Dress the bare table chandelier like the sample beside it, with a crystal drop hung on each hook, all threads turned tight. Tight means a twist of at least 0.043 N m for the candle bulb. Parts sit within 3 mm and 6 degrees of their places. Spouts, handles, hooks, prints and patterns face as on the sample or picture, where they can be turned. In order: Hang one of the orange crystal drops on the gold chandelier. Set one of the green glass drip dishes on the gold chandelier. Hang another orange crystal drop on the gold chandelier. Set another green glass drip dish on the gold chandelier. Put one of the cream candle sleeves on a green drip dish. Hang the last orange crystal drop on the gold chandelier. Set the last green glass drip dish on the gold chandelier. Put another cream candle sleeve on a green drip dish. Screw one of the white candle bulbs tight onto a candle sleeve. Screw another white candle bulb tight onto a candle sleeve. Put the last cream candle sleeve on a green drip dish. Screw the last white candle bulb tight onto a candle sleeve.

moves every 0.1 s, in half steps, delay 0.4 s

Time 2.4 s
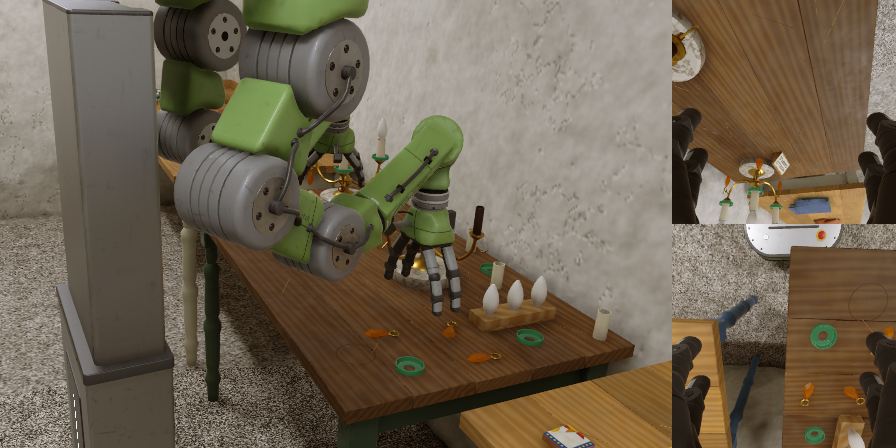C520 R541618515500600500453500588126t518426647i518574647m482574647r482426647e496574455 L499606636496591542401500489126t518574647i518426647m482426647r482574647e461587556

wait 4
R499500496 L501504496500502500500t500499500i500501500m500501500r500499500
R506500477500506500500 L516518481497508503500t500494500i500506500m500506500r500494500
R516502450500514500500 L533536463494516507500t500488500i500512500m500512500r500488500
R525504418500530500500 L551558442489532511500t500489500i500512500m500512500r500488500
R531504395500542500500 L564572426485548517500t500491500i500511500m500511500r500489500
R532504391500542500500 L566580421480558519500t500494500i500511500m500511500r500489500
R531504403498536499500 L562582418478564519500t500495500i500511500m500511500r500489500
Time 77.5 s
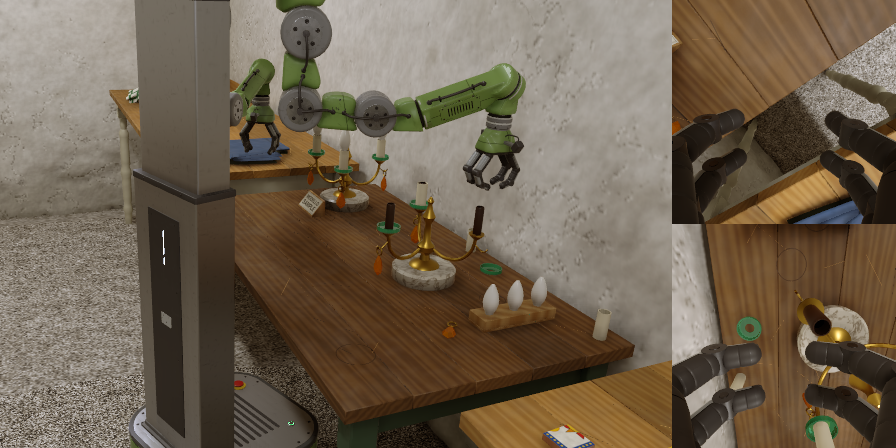C520 R595612640499600501408500461030t518477630i518523630m482523630r482477630e519570639 L438635811500600500402500520063t519540647i518461646m482460647r482540646e419589738

R452558395499532502500
R458564397500530500500
R464570399498528499500
R469576404498528501500
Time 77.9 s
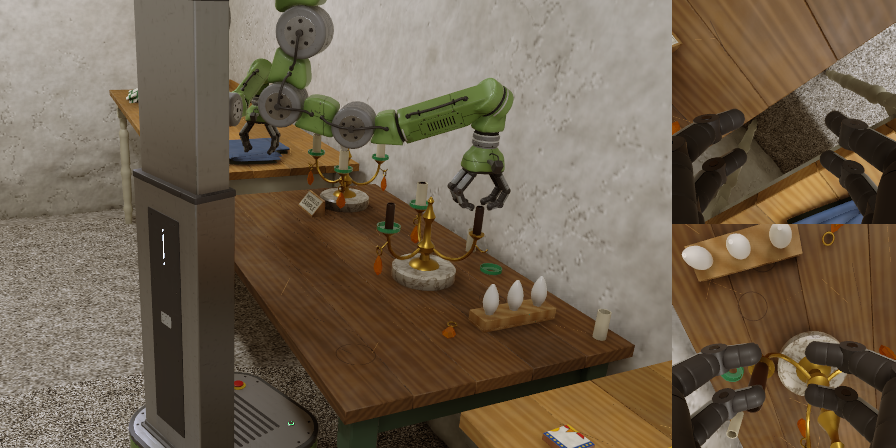C520 R582619618500600500401500484030t518477630i518523630m482523630r482477630e508577633 L438635811500600500402500520063t519540647i518461646m482460647r482540646e419589738

R473582411498526501500
R478594421498522499500
R483596435498520499500
R490562462498512499500
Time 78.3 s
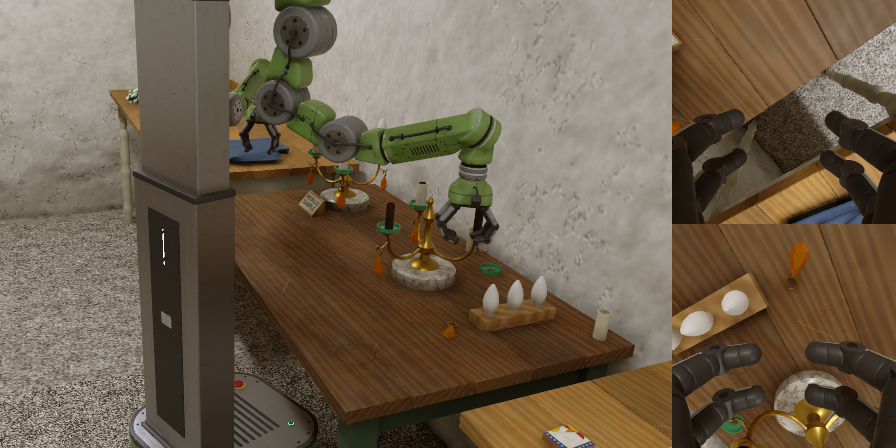C520 R573634595500600501400500507030t518477630i518523630m482523630r482477630e505584627 L438635810500600500402500520063t519540647i518461646m482460647r482540646e419589738

hold
hold
hold
hold
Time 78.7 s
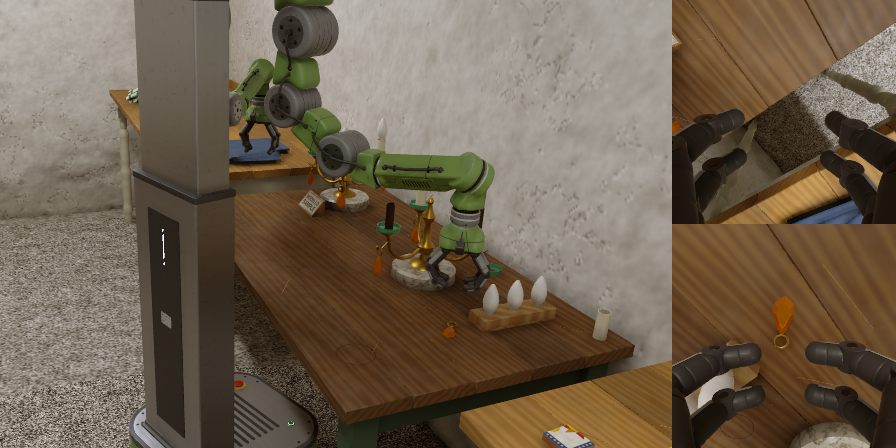C520 R569653580499600501403499524030t518477630i518523630m482523630r482477630e506590623 L438635810500600500402500520063t519540647i518461646m482460647r482540646e419589738

hold
R500502500
hold
hold
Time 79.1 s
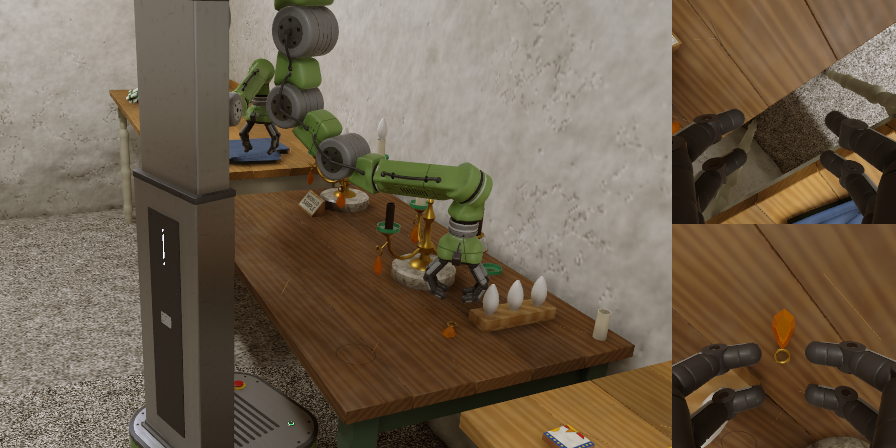C520 R569653579500600500403499524030t518477630i518523630m482523630r482477630e506590623 L438635811500600500402500520063t519540647i518461646m482460647r482540646e419589738

hold
R497520495500502500500
R497540489500506500500
R496558486501508498500
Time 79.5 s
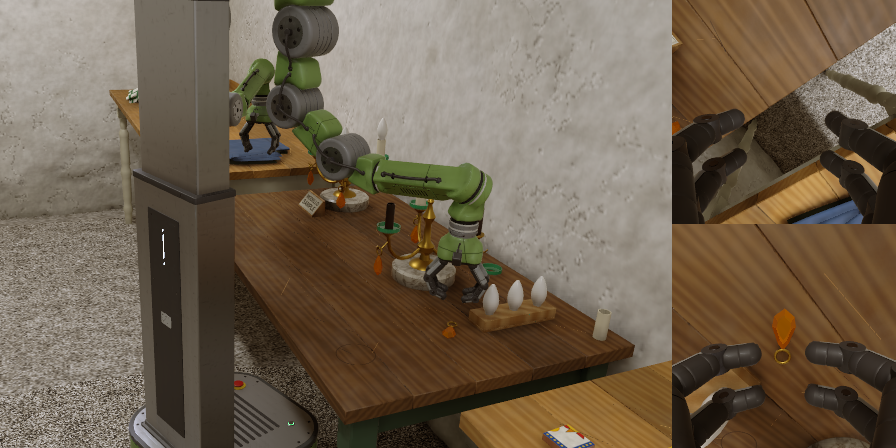C520 R569654579500600500403500524030t518477630i518523630m482523630r482477630e506590623 L438635810500600500402500520063t519540647i518461646m482460647r482540646e419589738

R495568488499510498500
R495558495
R499536498
R498516499500502500500
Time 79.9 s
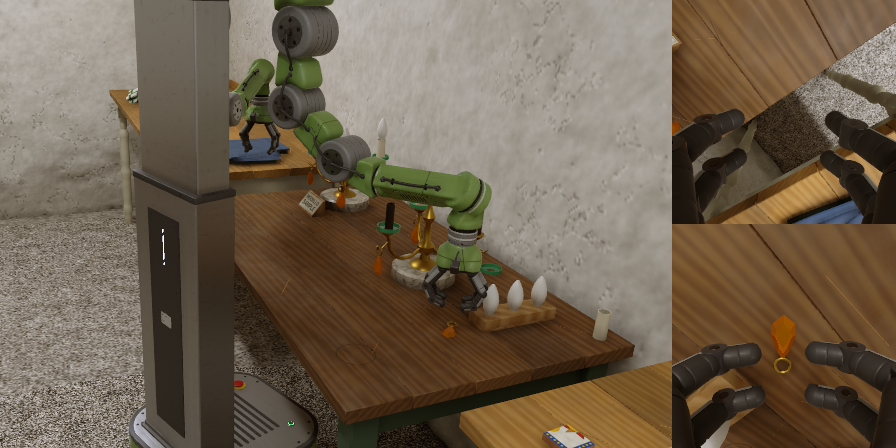C520 R568663577500600500404500528030t518477630i518523630m482523630r482477630e506592622 L438635810500600500402500520063t519540647i518461646m482460647r482540646e419589738

R498506499
hold
hold
R500516500
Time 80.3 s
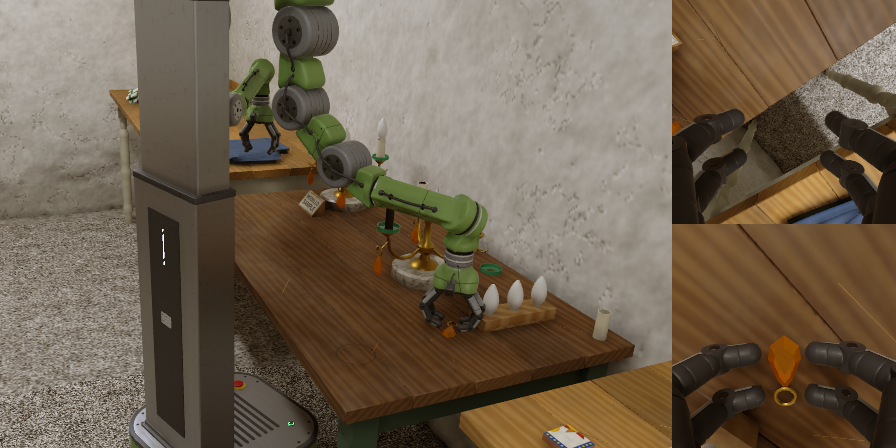C520 R568670577500600500405500530030t518477630i518523630m482523630r482477630e507594621 L438635810500600500402500520063t519540647i518461646m482460647r482540646e419589738

R500532500
R499532502
R500522500
R498510499
R498504499
